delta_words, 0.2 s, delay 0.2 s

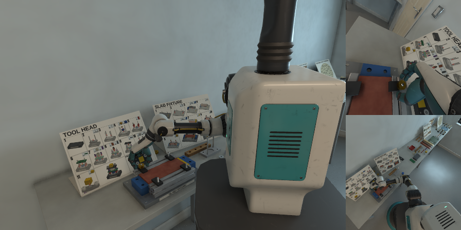R -172 573 892, 0 100 -1, -99 0 -14, 37, tips 13 20 124, 24 73 125, 6 73 125, -10 41 59, -22 40 54. Base. Camera 664, -1 35 94, 100 4 0

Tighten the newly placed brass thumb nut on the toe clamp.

R right 0 tipaway 0 close 1t501500500i500499500r500499506l501498503 B500500500
